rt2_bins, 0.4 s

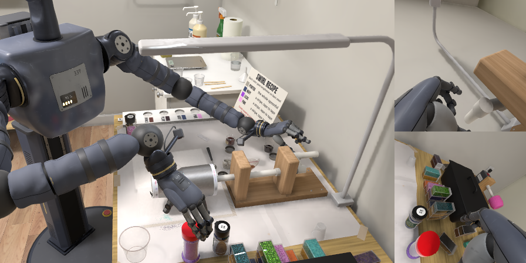R 615 -99 191, 1 -6 -100, 100 6 0, 96, tips 15 -12 123, 21 106 124, 4 106 125, -13 107 122, -28 104 102. L 719 445 129, 91 2 -41, -41 13 -90, 53, tips 15 -3 126, 20 -94 127, 5 -48 101, -10 -40 66, -22 -39 60. Base. Camera 921 -549 811, -45 70 -56, 83 56 3

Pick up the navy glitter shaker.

0 128 128 128 128 128 128 0 128 128 128 128 128 128 128 128 128 128 128 128 128 128 128 128 128 128 128 128 128 66 128 131 127 126 125 127 129 129 118 128 128 128 128 128 128 128 128 128
